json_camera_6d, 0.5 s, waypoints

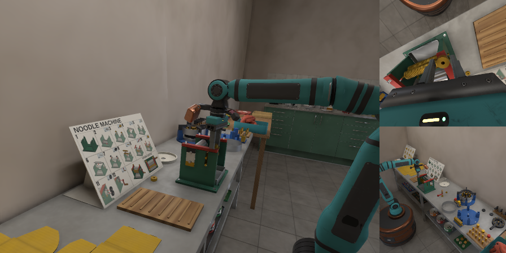R 104 74 905, -8 97 21, -54 13 -83, 37. Base. Camera 455, 8 -97 -21
{"arm": {"position": [0.104, 0.074, 0.905], "rotation": [0.836, 0.184, -0.516, -0.541, 0.133, -0.830], "gripper": 0.037}, "base": [0.000, 0.000, 0.000]}

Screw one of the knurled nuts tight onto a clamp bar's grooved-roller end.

{"arm": {"position": [0.104, 0.075, 0.905], "rotation": [0.773, -0.071, 0.631, 0.630, 0.210, -0.748], "gripper": 0.037}, "base": [0.000, 0.000, 0.000]}
